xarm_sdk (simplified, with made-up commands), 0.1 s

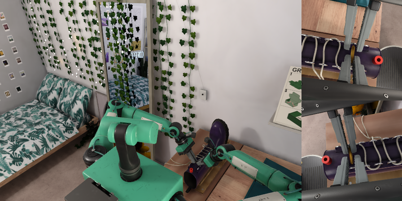R 528 -17 925, 0 68 -73, 100 -1 0, 13. L 527 21 920, 0 -58 -81, -100 0 -1, 6. Base. Camera -308 -469 1903, 63 58 -51, 63 -77 -10
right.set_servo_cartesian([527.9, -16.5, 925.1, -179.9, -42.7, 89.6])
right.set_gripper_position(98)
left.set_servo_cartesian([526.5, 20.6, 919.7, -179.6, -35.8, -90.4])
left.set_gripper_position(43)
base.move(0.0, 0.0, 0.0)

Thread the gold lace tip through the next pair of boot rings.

right.set_servo_cartesian([526.6, -28.8, 924.5, -180.1, -50.6, 89.7])
left.set_servo_cartesian([526.6, 17.1, 917.8, -179.8, -27.1, -90.4])
left.set_gripper_position(0)
base.move(0.1, 0.1, 0.0)
